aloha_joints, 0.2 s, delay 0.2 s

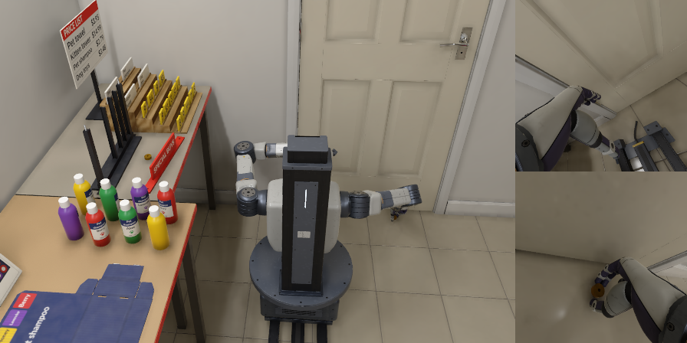R joints 63 53 -114 58 39 -23 90, 581 -535 15, 1 0 -100, 84 -54 0, 31, tips 15 21 125, 24 66 126, 6 68 125, -10 41 66, -21 39 59. L joints 91 11 -82 108 56 -100 91, 494 -61 401, 0 0 -100, -100 0 0, 96, tips 15 12 123, 21 -106 124, 4 -106 125, -13 -107 122, -28 -104 102. Torso joints 46. Base. Camera -1417 55 1855, 79 7 -61, 7 -100 -2
[1.580, 0.194, -1.431, 1.879, 0.971, -1.748, 1.586, 1.00, 0.015, 0.012, 0.123, 0.021, -0.106, 0.124, 0.004, -0.106, 0.125, -0.013, -0.107, 0.122, -0.028, -0.104, 0.102, 1.100, 0.927, -1.985, 1.012, 0.685, -0.409, 1.576, 0.32, 0.015, 0.021, 0.125, 0.024, 0.066, 0.126, 0.006, 0.068, 0.125, -0.010, 0.041, 0.066, -0.021, 0.039, 0.059, 0.046, 0.000, 0.000, 0.000]

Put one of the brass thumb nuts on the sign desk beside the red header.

[1.580, 0.194, -1.431, 1.878, 0.971, -1.748, 1.585, 1.00, 0.015, 0.012, 0.123, 0.021, -0.106, 0.124, 0.004, -0.106, 0.125, -0.013, -0.107, 0.122, -0.028, -0.104, 0.102, 1.097, 0.925, -1.985, 1.008, 0.683, -0.407, 1.577, 0.07, 0.015, 0.028, 0.125, 0.024, 0.057, 0.126, 0.006, 0.060, 0.125, -0.010, 0.041, 0.066, -0.022, 0.039, 0.059, 0.046, 0.000, 0.000, 0.000]
